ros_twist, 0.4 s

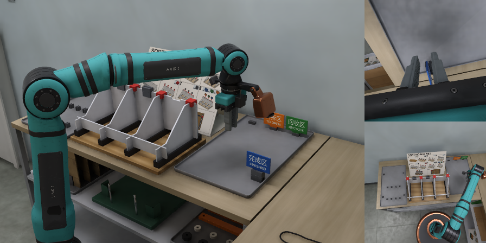R 487 -425 169, 1 1 -100, 97 -23 0, 22. Base. Camera -730 -896 827, 79 42 -44, 45 -89 -5

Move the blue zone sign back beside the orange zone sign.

twist: {linear: {x: -0.066, y: -0.191, z: -0.070}, angular: {x: 0.00, y: 0.00, z: -0.01}}
gripper: {position: 0.022}
cmd_vel: {linear: {x: 0.000, y: 0.000}, angular: {z: 0.000}}
